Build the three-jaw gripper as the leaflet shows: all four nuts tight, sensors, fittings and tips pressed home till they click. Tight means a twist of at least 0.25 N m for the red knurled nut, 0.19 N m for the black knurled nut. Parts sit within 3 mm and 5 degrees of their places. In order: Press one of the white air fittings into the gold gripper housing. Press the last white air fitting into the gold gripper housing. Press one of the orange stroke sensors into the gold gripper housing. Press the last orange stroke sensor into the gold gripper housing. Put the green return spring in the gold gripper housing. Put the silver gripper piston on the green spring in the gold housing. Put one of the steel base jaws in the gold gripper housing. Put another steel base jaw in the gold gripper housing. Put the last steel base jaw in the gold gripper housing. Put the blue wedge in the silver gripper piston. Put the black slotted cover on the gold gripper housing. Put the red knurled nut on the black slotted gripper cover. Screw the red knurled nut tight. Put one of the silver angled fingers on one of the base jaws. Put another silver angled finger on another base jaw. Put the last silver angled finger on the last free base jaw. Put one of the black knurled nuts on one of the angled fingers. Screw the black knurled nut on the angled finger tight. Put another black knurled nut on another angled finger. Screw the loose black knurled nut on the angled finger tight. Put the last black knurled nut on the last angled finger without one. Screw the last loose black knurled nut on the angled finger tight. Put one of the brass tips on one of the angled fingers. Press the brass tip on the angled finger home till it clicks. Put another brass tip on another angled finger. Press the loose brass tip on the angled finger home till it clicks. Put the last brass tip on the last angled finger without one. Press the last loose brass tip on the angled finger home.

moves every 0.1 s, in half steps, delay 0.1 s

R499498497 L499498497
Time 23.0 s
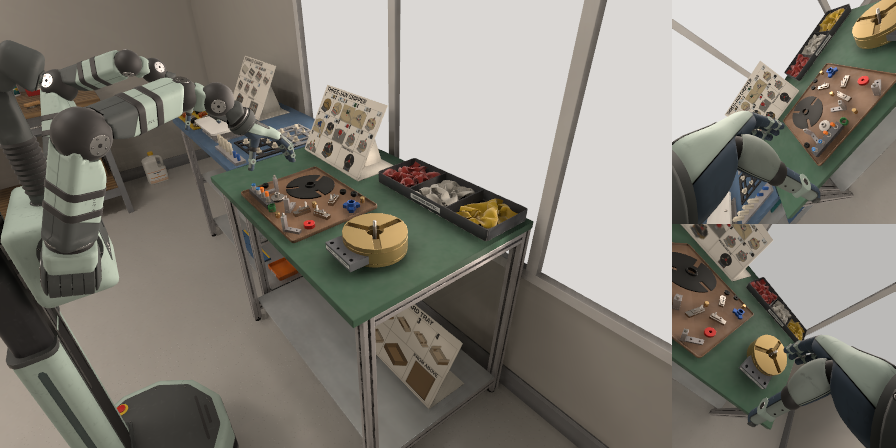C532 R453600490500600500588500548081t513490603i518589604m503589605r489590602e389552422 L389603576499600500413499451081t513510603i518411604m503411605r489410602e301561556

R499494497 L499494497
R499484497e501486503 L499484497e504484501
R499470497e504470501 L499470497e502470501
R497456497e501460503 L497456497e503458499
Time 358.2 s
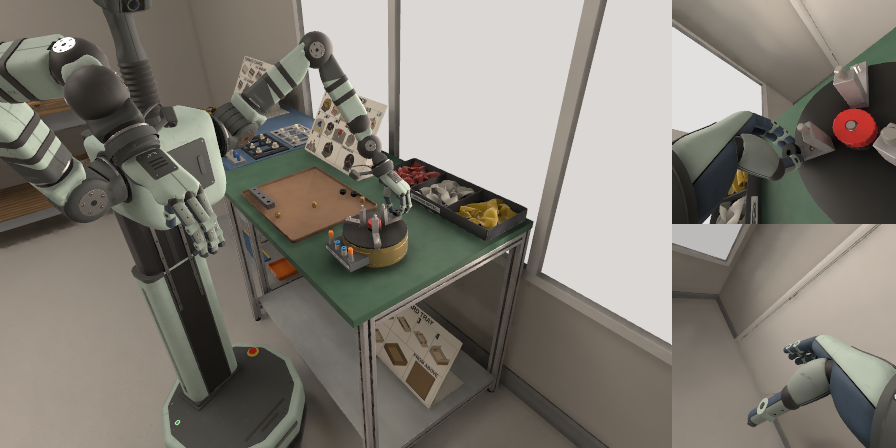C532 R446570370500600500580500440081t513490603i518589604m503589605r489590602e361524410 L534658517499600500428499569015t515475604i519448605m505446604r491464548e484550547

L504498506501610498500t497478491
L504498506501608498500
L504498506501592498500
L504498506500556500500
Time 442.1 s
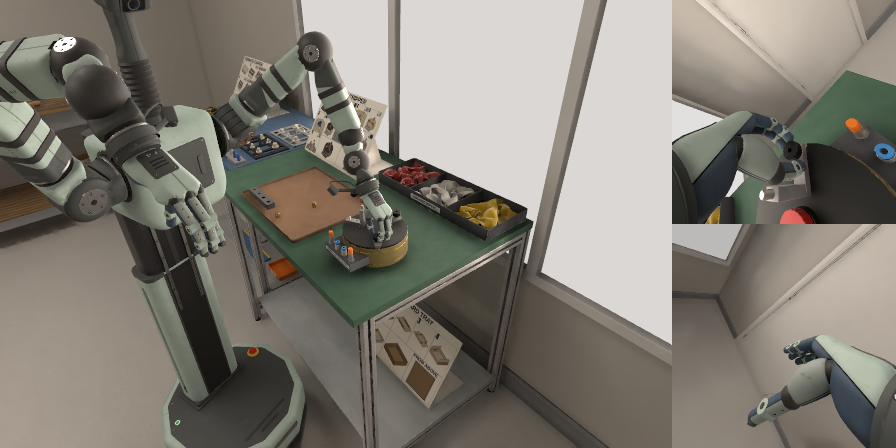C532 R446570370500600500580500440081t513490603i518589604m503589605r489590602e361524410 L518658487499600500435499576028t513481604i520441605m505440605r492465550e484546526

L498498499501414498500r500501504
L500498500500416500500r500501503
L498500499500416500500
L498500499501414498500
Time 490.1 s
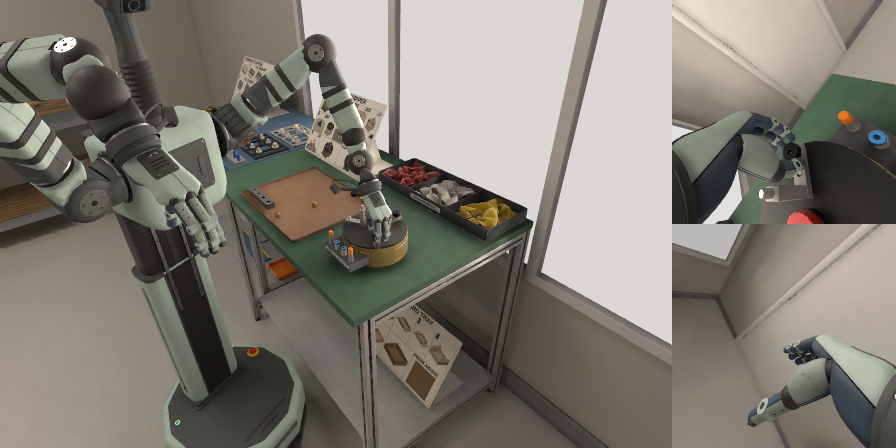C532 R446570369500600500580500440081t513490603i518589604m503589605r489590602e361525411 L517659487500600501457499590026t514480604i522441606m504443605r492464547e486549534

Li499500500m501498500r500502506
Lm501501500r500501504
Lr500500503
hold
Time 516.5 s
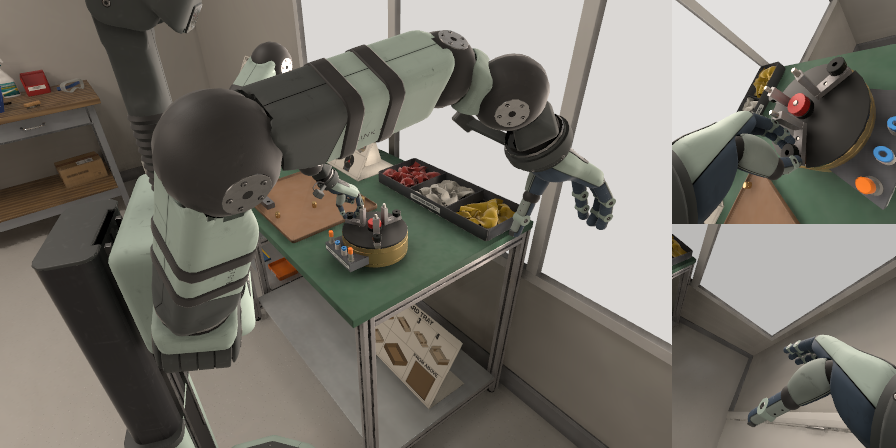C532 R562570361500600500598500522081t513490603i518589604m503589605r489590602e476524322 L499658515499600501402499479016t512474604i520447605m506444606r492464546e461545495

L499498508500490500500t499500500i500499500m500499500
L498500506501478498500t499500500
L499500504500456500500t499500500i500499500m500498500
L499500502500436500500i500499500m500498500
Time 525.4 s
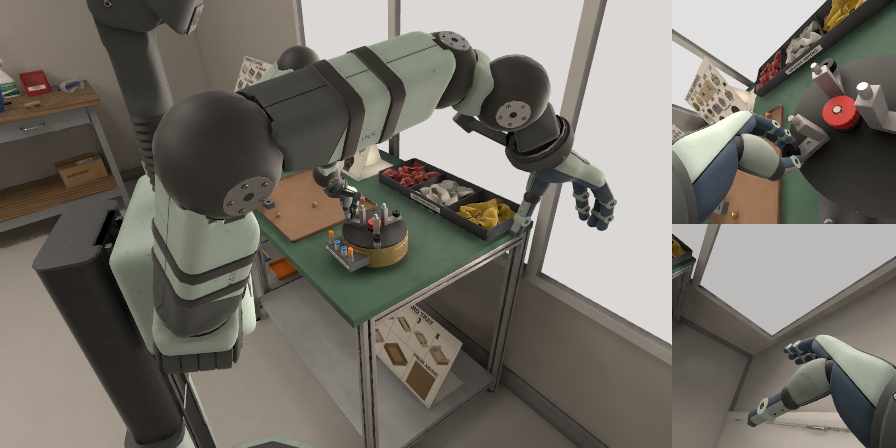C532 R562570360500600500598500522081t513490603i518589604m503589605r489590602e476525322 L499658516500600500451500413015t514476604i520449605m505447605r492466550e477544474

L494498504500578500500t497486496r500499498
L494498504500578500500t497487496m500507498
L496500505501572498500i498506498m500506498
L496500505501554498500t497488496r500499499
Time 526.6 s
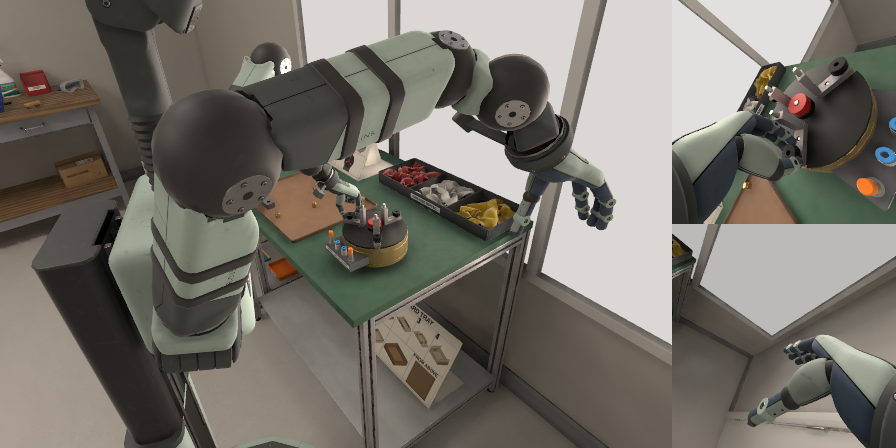C532 R562570361500600500598500522081t513490603i518589604m503589605r489590602e476524322 L499658515500600500402500478016t513476604i521449606m505446606r492464547e461545495

L498498499
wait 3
Lt499489497i499505499m500506498
L497498503t499496499i500502499m500502499
L496500507t500501500i500499500m500499500
hold
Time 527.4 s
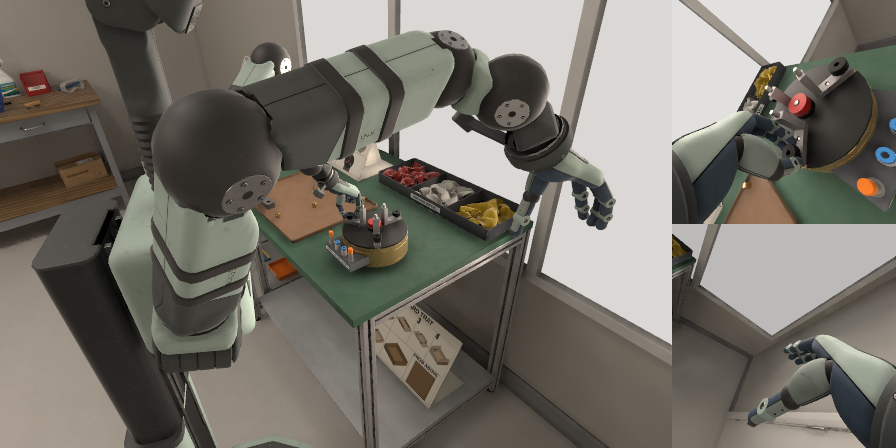C532 R562570361500600500598500522081t513490603i518589604m503589605r489590602e476524322 L499658515500600500402500478016t513476604i521449606m505446606r492464547e461545496

Lt499501500i500499500m500499500
Lm500499500
Lt499503500i500497500m500497500
Lt499505500i500493500m500495500r500501502
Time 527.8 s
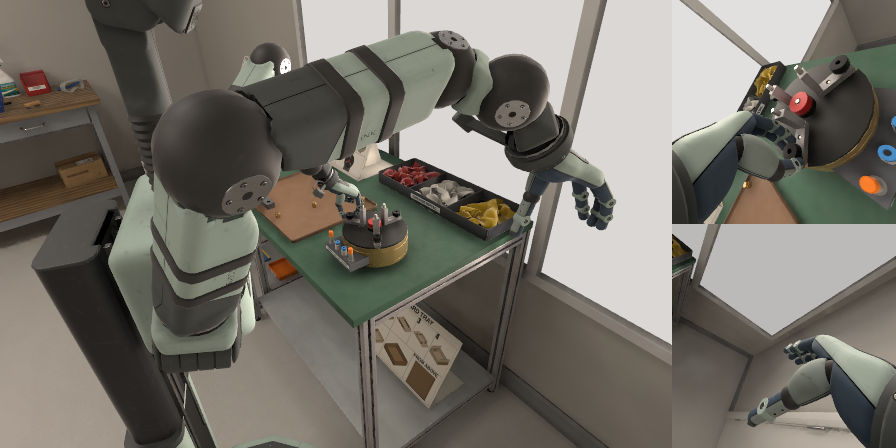C532 R562570361500600500598500522081t513490603i518589604m503589605r489590602e476524322 L499658516500600500402500478020t513478605i521446606m505444606r492464547e461545496

Lt499505500i499492499m500496500r500502505
Lt500502499i499495499r500502506
Lt500499500i499499500r500501505
Lm500500499r500500504
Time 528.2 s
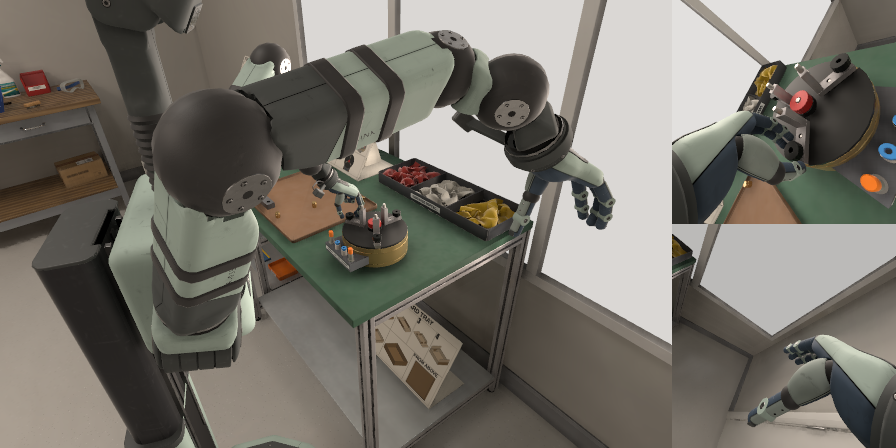C532 R562570361500600500598500522081t513490603i518589604m503589605r489590602e476524322 L499658516500600500402500478031t512483605i521439605m505440606r492466551e460546496

L499498497500498500500
L499498497500488500500
L499498497500476500500
L499498497500456500500
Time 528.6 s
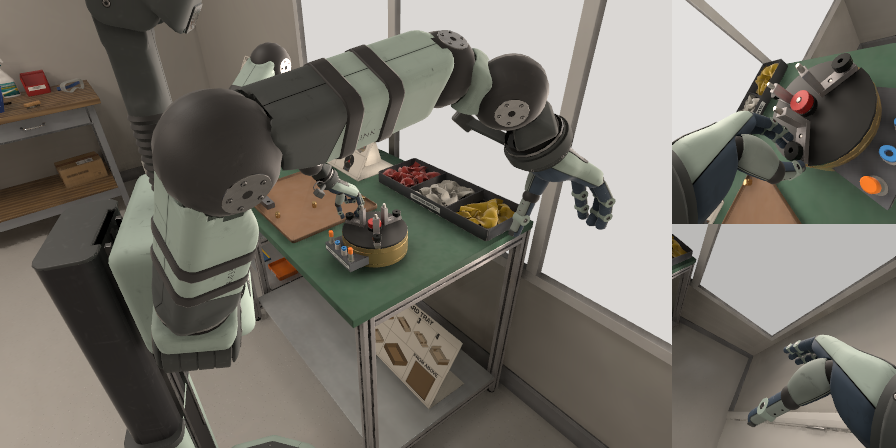C532 R562570361500600500598500522081t513490603i518589604m503589605r489590602e476524322 L499658516500600500403500474029t513481605i520440606m505440605r492466555e461545495

L498498499502438501500
L497498497502428501500e547488440
L499498496500424500500
L499498497501420498500
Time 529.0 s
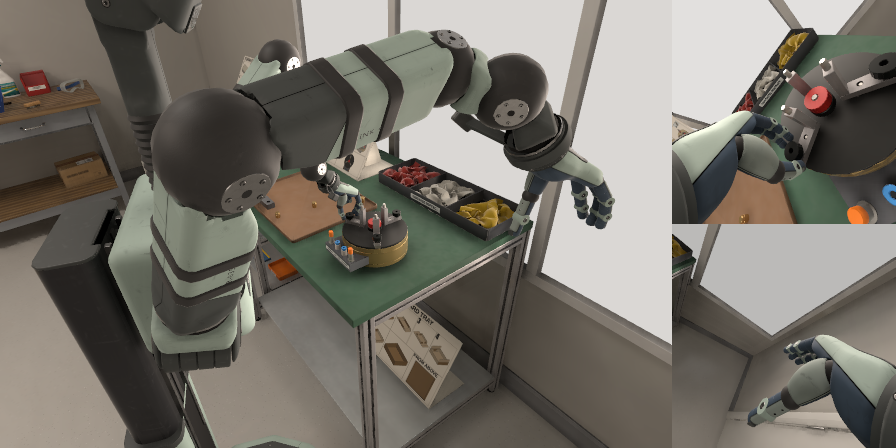C532 R562570361500600500598500522081t513490603i518589604m503589605r489590602e476524322 L499658516499600500422500437028t513481605i520440606m505440605r492466555e468543486

L498498499500414500500
L498498499500410500500
L498498499502404501500
L498500499502394501500
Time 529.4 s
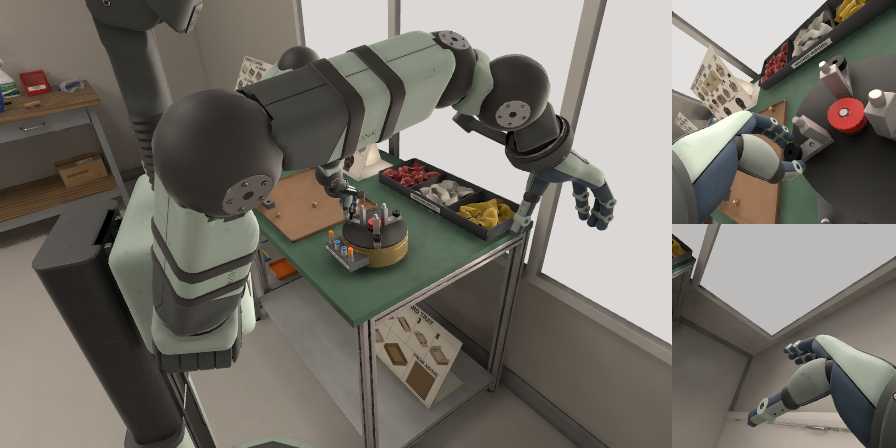C532 R562570360500600500598500522081t513490603i518589604m503589605r489590602e476524322 L499658516500600500482500402028t513481605i520440606m505440605r492466555e482546467

L498500499500388500500
L498500499500388500500
L497500501500390500500
L497500501498390499500
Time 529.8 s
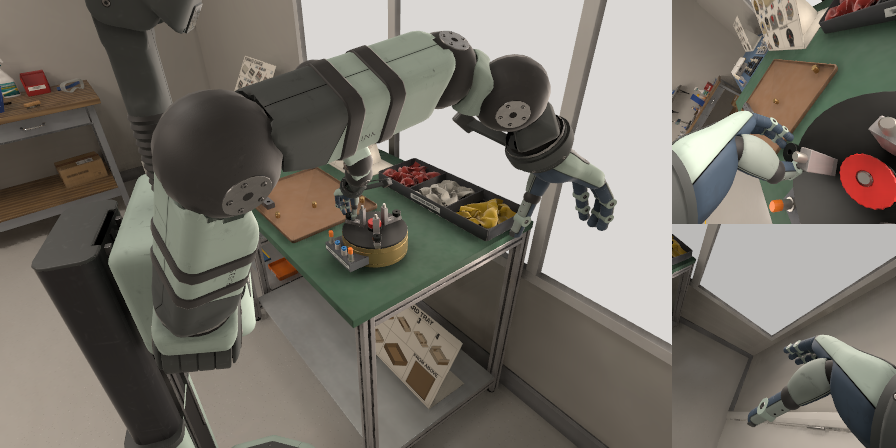C532 R562570360500600500598500522081t513490603i518589604m503589605r489590602e476524322 L499658516500600501552501415028t513481605i520440606m505440605r492466555e486551467

L496500499498402499500
L496498499500420500500
L496498499500450500500
hold
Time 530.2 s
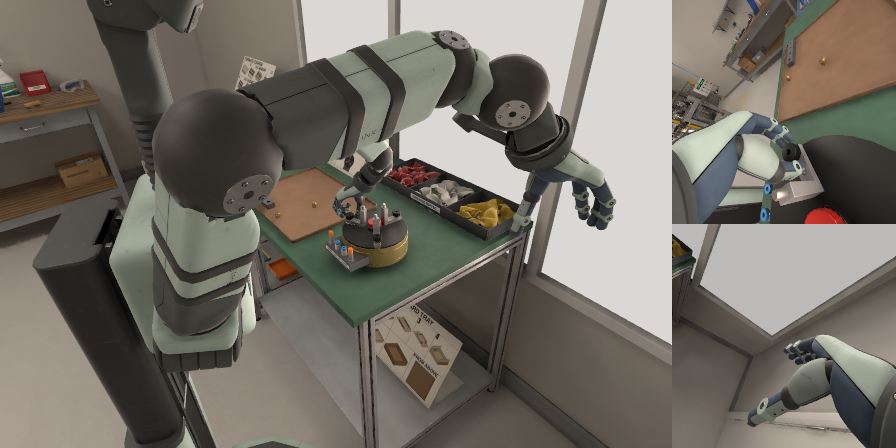C532 R562570361500600500598500522081t513490603i518589604m503589605r489590602e476524322 L499658516500600501596500471028t513481605i520440606m505440605r492466555e487559476

L496498499500496500500
L499498497
hold
hold
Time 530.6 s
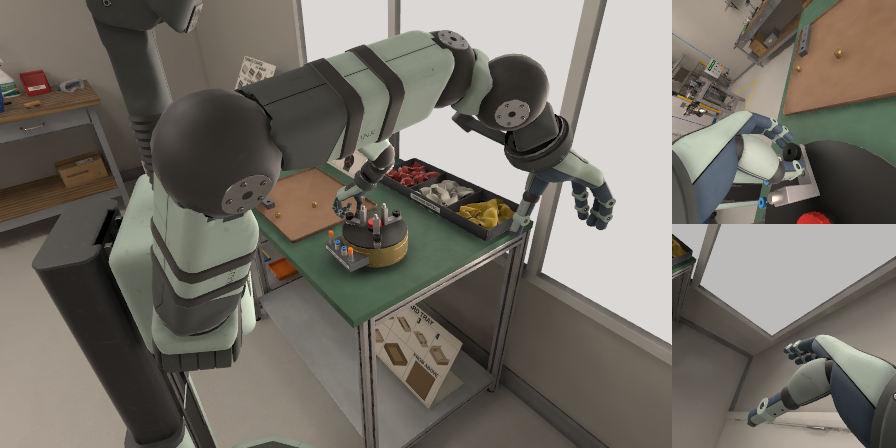C532 R562570360500600500598500522081t513490603i518589604m503589605r489590602e476524322 L499658516500600501598500480028t513481605i520440606m505440605r492466555e487560477

hold
L496500501499504502500t500497500i500504500m500502501
L496498501499510502500t500495500i500506500m500504501
L498498499500518500500t500495500i500507500m500505500
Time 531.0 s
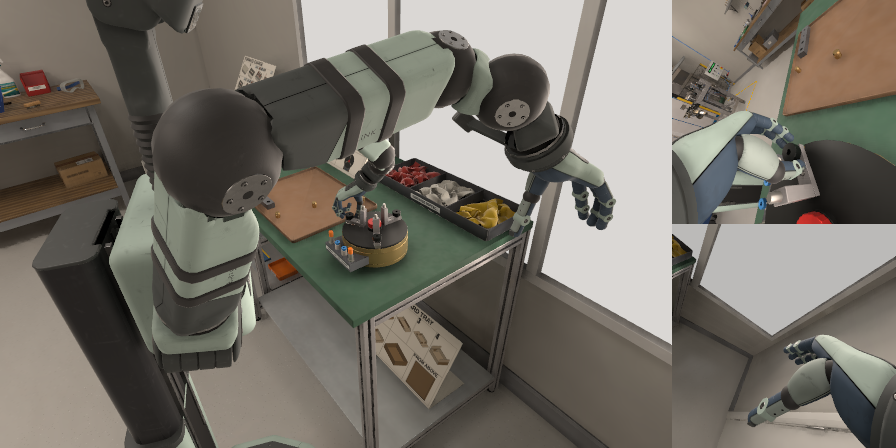C532 R562570361500600500598500522081t513490603i518589604m503589605r489590602e476524322 L499658516499600501598501478026t513480605i520442606m505441605r492466555e487560477

L498498499500526500500t500495500i500505500m500506500
L496498499500542500500t500498499i500502499m500502499
L498498499500560500500t501488497i499505498m500505498r500500499
L496500499498584499500t501479493i498509497m500508496r500500497
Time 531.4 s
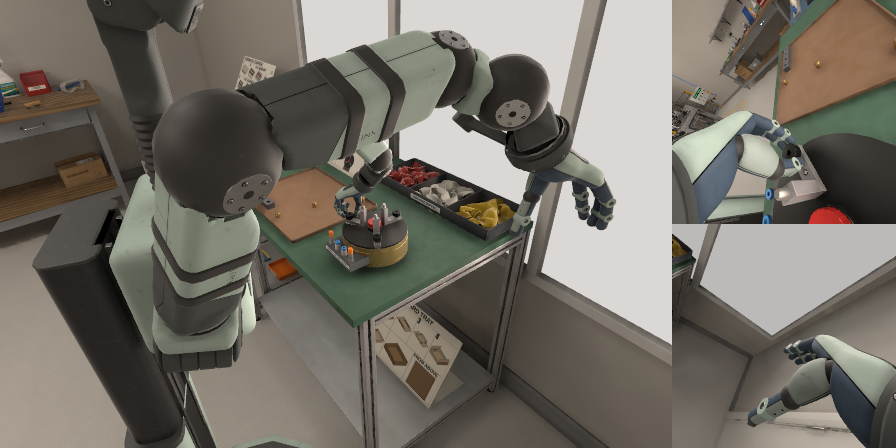C532 R562570361500600500598500522081t513490603i518589604m503589605r489590602e476524322 L499658517499600501588501453019t513477605i520447605m505445606r492466555e487558474

L496500499500600500500t501476490i498511496m500510495
L496498499500610500500t500476490i498512496m500511495
L494498500500610500500m500511496r500500498
L493498502500610500500r500500498
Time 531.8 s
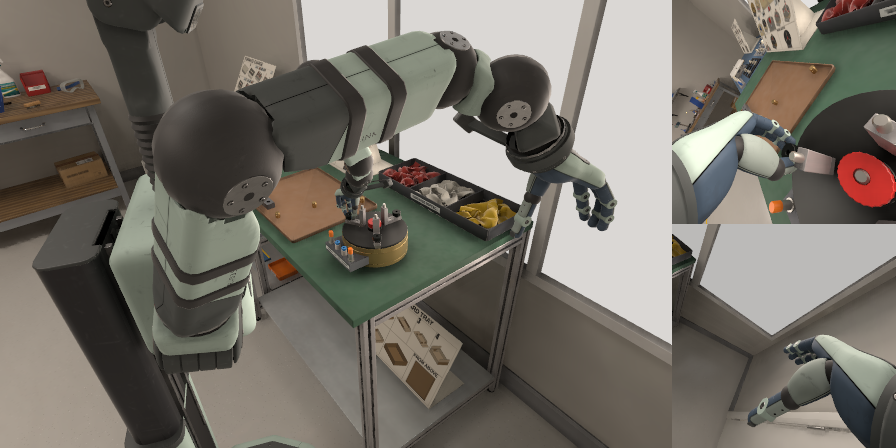C532 R562570360500600500598500522081t513490603i518589604m503589605r489590602e476524322 L500658516499600500532501405015t515474604i520449605m505446605r492466552e485550466

L493498502500608500500t499477491r500500498
L492498504500600500500t499478492i499511496m499510496r500500498e469480542
L494500504498588499500t498480492i499510496r500500498e463486555
L494500504500582500500t497482494i499509497m500508497r500499498
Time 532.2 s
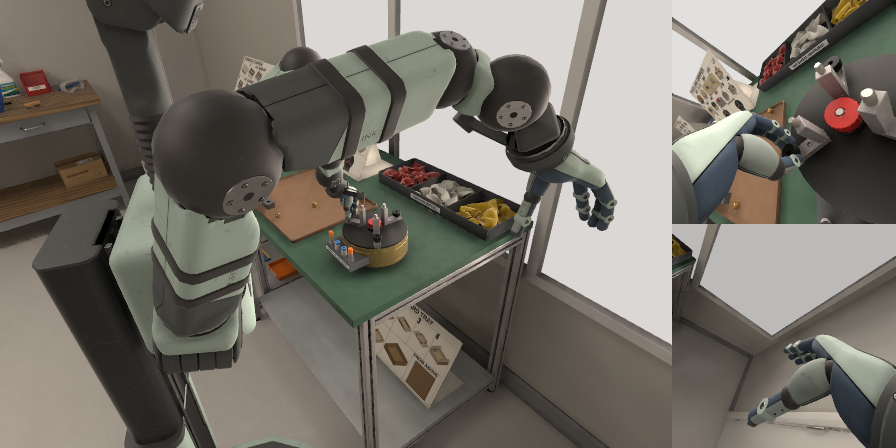C532 R562570360500600500598500522081t513490603i518589604m503589605r489590602e476524322 L499658516499600500449500414015t515475604i521449605m505446605r492466549e478544473

L494498506500578500500t497483494i498508497r500499498
L494498506498580499500t497484494
L494500506498576499500t497484495i498507498m499507497r500499499
L494500506501570498500
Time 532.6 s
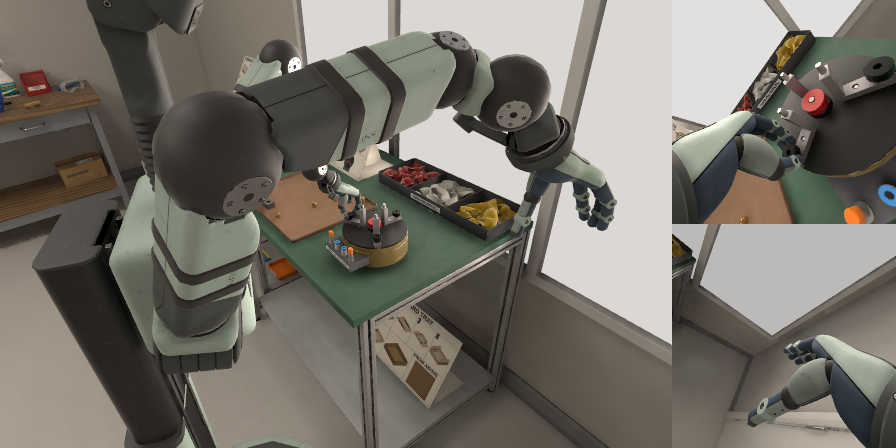C532 R562570360500600500598500522081t513490603i518589604m503589605r489590602e476525322 L499658516499600500414499450015t515475604i520448605m506446605r492465548e467543487

L496498505501554498500t497484494i498508497m499508497
L496500505500526500500i498509497
Lt496484494
Lt496482494i499510497m500509497
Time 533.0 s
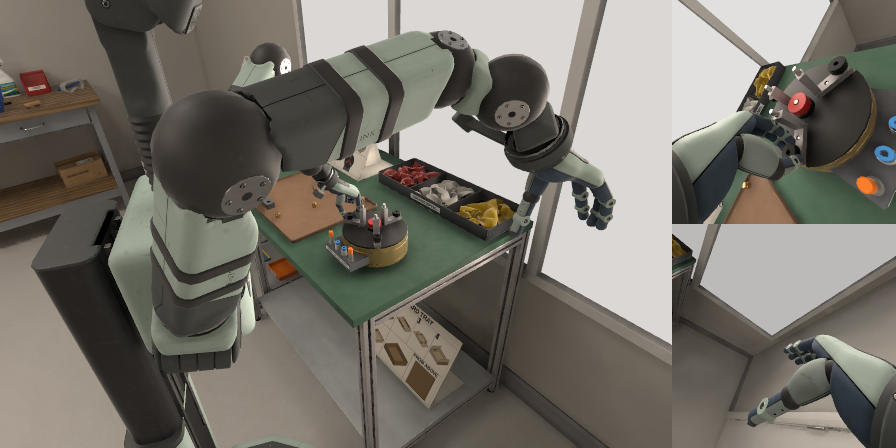C532 R562570360500600500598500522081t513490603i518589604m503589605r489590602e476525322 L499658515499600500402499479015t515475604i520448605m505446605r492464547e461545495

Lt497480493i499511496m500510496
L497500501500500500500
hold
Li498509497
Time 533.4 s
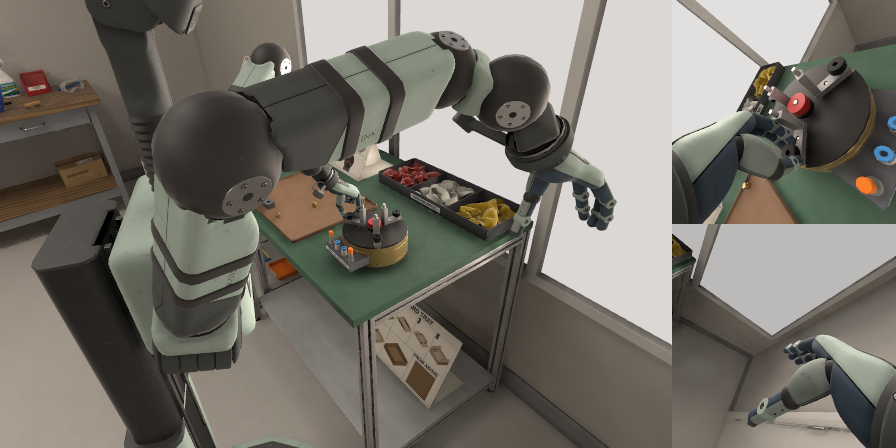C532 R562570360500600500598500522081t513490603i518589604m503589605r489590602e476525323 L499658515499600500402499479015t513475604i521449605m505445605r492464547e461545496

hold
L498498499
hold
hold
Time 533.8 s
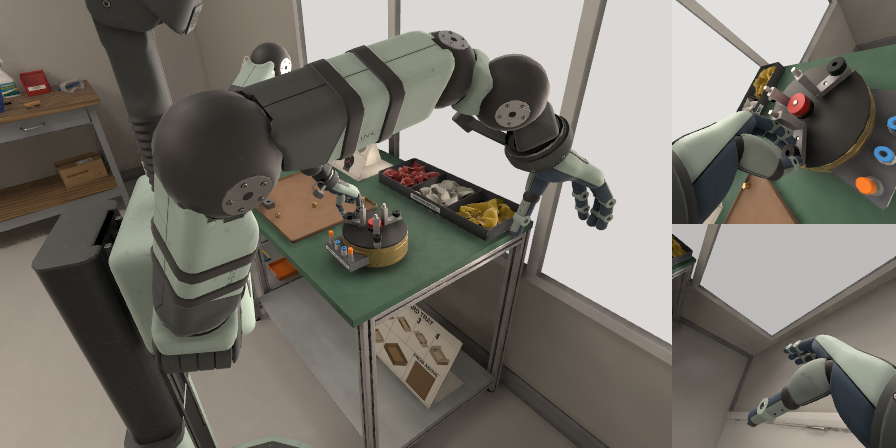C532 R562570361500600500598500522081t513490603i518589604m503589605r489590602e476525323 L499658515499600500402499479015t512475604i521449605m505445605r492464547e461545495

hold
L496500505t500486495i498506498m500508497
L497500509500498500500t500496499i499502499m500502499
L497498509502488501500t500501500i500499500m500499500
L496500507502476501500
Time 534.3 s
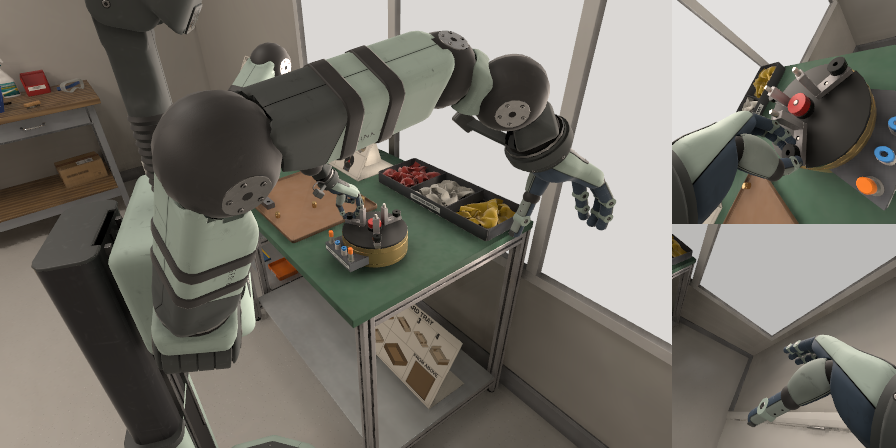C532 R562570360500600500598500522081t513490603i518589604m503589605r489590602e476525323 L499658515499600500402499478016t513475604i520449605m505445605r492464547e461545496

L496500505500456500500t499500500m500499500
L497500503500436500500t499500500i500500499m500499500
L497500501502426501500t499502500i500498500m500497500e547490442
L498498499502424501500t499504500i499494500m500496500r500501503
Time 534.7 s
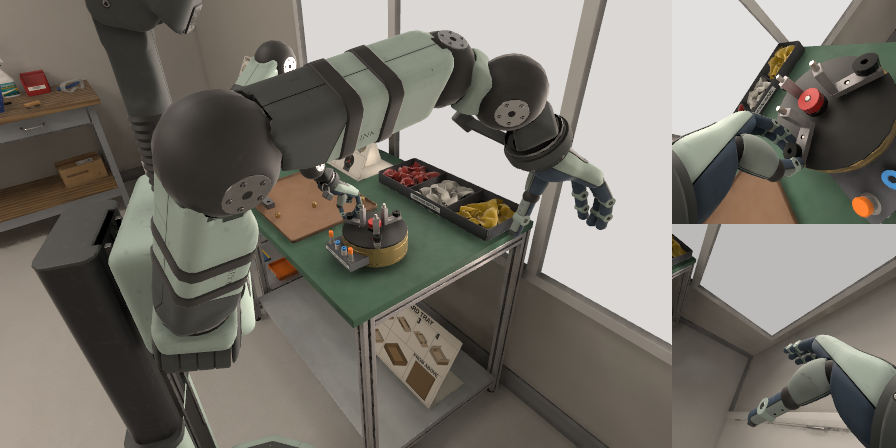C532 R562570361500600500598500522081t513490603i518589604m503589605r489590602e476525323 L499658516499600500414499449020t513478605i521446605m505444605r492464547e466543489

L496498499500420500500t499504500i499493500m500497500r500501504
L498500499500416500500t500503499i499495500m500499500r500501504
L498500499500412500500t500501500i499499500r500501505
L499498497502404501500r500501504
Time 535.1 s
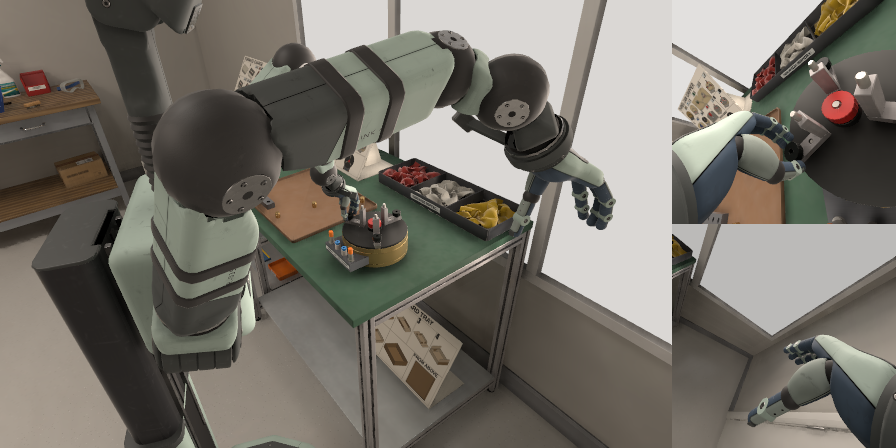C532 R562570361500600500598500522081t513490603i518589604m503589605r489590602e476525323 L499658517499600500458500409029t512482605i520440605m505440605r492465551e478544474

L498498499502394501500t500499500i500501500
L498498499500388500500r500500502
L498500499500388500500
L497500501500388500500
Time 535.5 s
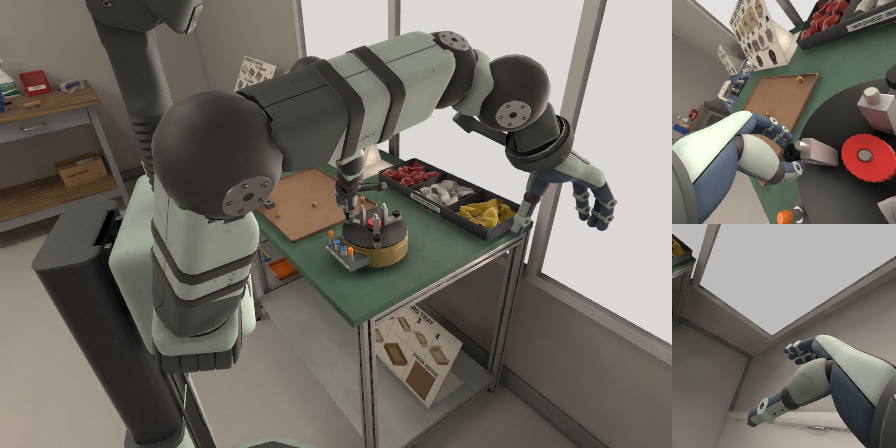C532 R562570360500600500598500522081t513490603i518589604m503589605r489590602e476525322 L499658516500600500532500405028t512481604i520440605m505440605r492466555e485549466

L496500501500392500500
L496500499500402500500
L496500499499420502500
L496500499499450502500
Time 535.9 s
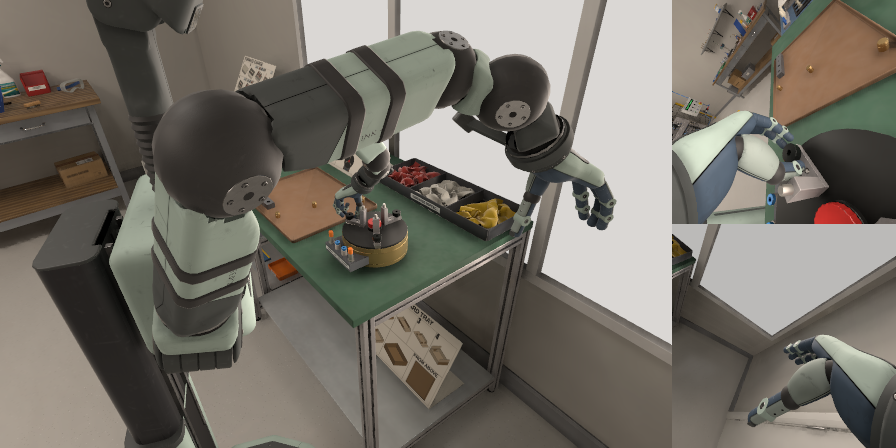C532 R562570361500600500598500522081t513490603i518589604m503589605r489590602e476525322 L499658517500600501591500458028t512481604i520440605m505440605r492466555e487558474

L496500499500480500500
hold
hold
L499496497500506500500m500501500
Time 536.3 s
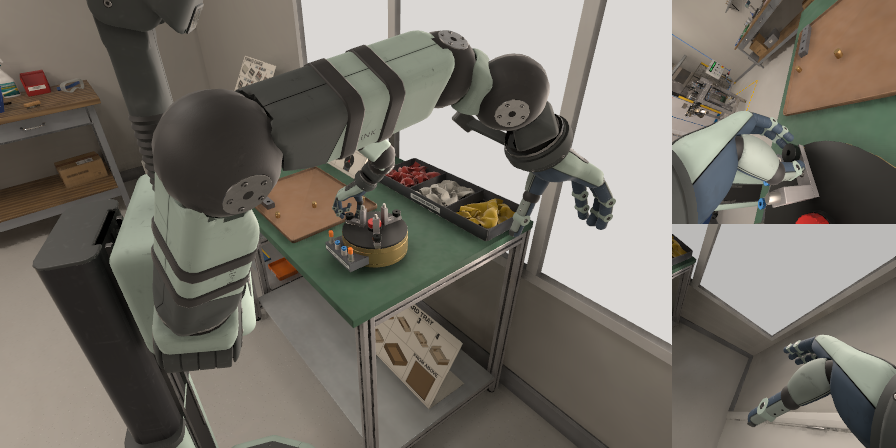C532 R562570361500600500598500522081t513490603i518589604m503589605r489590602e476524322 L499658516499600501598501480028t512481604i520440605m505440605r492466555e487561477

L501496498500510500500t500496500i500504500m500505500
L499498497500518500500m500505500
L498498499500526500500t500496500i500504500m500505500
L498498499500542500500t500496500i500505500m500501499
